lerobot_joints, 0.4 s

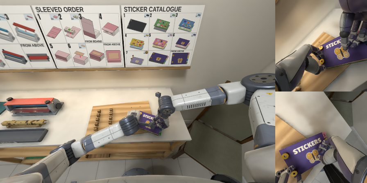R joints 90 42 -118 123 73 -69 167, 394 -123 48, -7 56 -82, 11 -82 -57, 10, tips 15 33 124, 23 59 125, 6 57 124, -10 40 66, -21 39 59. L joints 28 19 -65 122 1 -95 59, 415 -11 47, 4 -2 -100, -98 17 -4, 26, tips 15 -27 125, 24 -67 125, 6 -68 125, -10 -40 66, -21 -39 60. Torso joints 730. Base. Head -3 45. Camera 130 -4 623, 70 -3 -71, -4 -100 0
{"right_j1.pos": 90.0, "right_j2.pos": 41.6, "right_j3.pos": -118.4, "right_j4.pos": 122.8, "right_j5.pos": 73.1, "right_j6.pos": -68.8, "right_j7.pos": 167.3, "right_grip.pos": 10, "right_thumb_x.pos": 15.3, "right_thumb_y.pos": 33.1, "right_thumb_z.pos": 124.2, "right_index_x.pos": 23.1, "right_index_y.pos": 58.9, "right_index_z.pos": 124.6, "right_middle_x.pos": 5.8, "right_middle_y.pos": 57.0, "right_middle_z.pos": 123.8, "right_ring_x.pos": -9.7, "right_ring_y.pos": 40.1, "right_ring_z.pos": 65.9, "right_little_x.pos": -21.4, "right_little_y.pos": 38.9, "right_little_z.pos": 59.4, "left_j1.pos": 28.5, "left_j2.pos": 18.6, "left_j3.pos": -65.0, "left_j4.pos": 121.9, "left_j5.pos": 1.1, "left_j6.pos": -94.7, "left_j7.pos": 59.1, "left_grip.pos": 27, "left_thumb_x.pos": 15.1, "left_thumb_y.pos": -26.7, "left_thumb_z.pos": 124.6, "left_index_x.pos": 24.1, "left_index_y.pos": -67.1, "left_index_z.pos": 125.1, "left_middle_x.pos": 5.9, "left_middle_y.pos": -67.5, "left_middle_z.pos": 125.1, "left_ring_x.pos": -9.9, "left_ring_y.pos": -39.9, "left_ring_z.pos": 66.0, "left_little_x.pos": -21.2, "left_little_y.pos": -38.8, "left_little_z.pos": 59.7, "t1.pos": 729.7, "forward.pos": 0.0, "left.pos": 0.0, "turn_left.pos": 0.0, "pan.pos": -2.5, "tilt.pos": 45.5}

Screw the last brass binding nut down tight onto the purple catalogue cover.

{"right_j1.pos": 89.5, "right_j2.pos": 41.7, "right_j3.pos": -118.5, "right_j4.pos": 122.4, "right_j5.pos": 72.9, "right_j6.pos": -68.1, "right_j7.pos": 167.0, "right_grip.pos": 19, "right_thumb_x.pos": 15.2, "right_thumb_y.pos": 33.0, "right_thumb_z.pos": 124.2, "right_index_x.pos": 24.0, "right_index_y.pos": 63.9, "right_index_z.pos": 126.6, "right_middle_x.pos": 7.0, "right_middle_y.pos": 68.5, "right_middle_z.pos": 128.0, "right_ring_x.pos": -9.8, "right_ring_y.pos": 40.1, "right_ring_z.pos": 66.1, "right_little_x.pos": -21.2, "right_little_y.pos": 38.9, "right_little_z.pos": 59.5, "left_j1.pos": 27.9, "left_j2.pos": 16.6, "left_j3.pos": -65.2, "left_j4.pos": 120.7, "left_j5.pos": -1.9, "left_j6.pos": -97.8, "left_j7.pos": 61.5, "left_grip.pos": 27, "left_thumb_x.pos": 14.8, "left_thumb_y.pos": -26.6, "left_thumb_z.pos": 123.8, "left_index_x.pos": 24.1, "left_index_y.pos": -67.2, "left_index_z.pos": 125.1, "left_middle_x.pos": 5.8, "left_middle_y.pos": -67.6, "left_middle_z.pos": 125.0, "left_ring_x.pos": -10.0, "left_ring_y.pos": -39.9, "left_ring_z.pos": 65.6, "left_little_x.pos": -21.1, "left_little_y.pos": -38.6, "left_little_z.pos": 60.0, "t1.pos": 729.2, "forward.pos": 0.1, "left.pos": 0.1, "turn_left.pos": 0.0, "pan.pos": -2.5, "tilt.pos": 45.5}
